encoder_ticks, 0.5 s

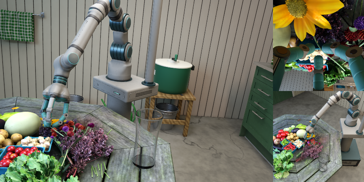R joints -22 14 27 93 37 16 -117, 621 232 840, 44 35 -83, -31 92 23, 19, tips 0 -19 179, 16 10 178, -16 10 178. Camera 1110 1178 1365, -69 -64 -32, -70 71 10
1800,2208,2357,3108,2472,2229,720,19,0,-19,179,16,10,178,-16,10,178

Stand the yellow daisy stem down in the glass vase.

1803,2215,2371,3094,2496,2223,694,16,0,-16,179,15,9,179,-15,9,179
